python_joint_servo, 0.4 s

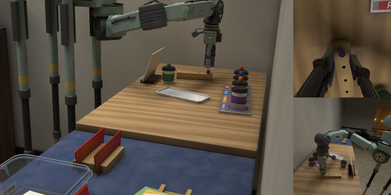R joints 45 103 -83 111 105 -92 66, 669 92 77, 0 0 -100, 1 -100 0, 27. Torso joints 598. Base. Camera 903 -1606 445, -28 91 -30, 95 30 3
arm.servo_j([0.792, 1.796, -1.443, 1.937, 1.829, -1.610, 1.153])
arm.gripper.move(0.027)
torso.move(0.598)
base.move(0.000, 0.000, 0.000)

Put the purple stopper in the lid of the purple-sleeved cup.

arm.servo_j([0.791, 1.773, -1.467, 1.946, 1.800, -1.594, 1.156])
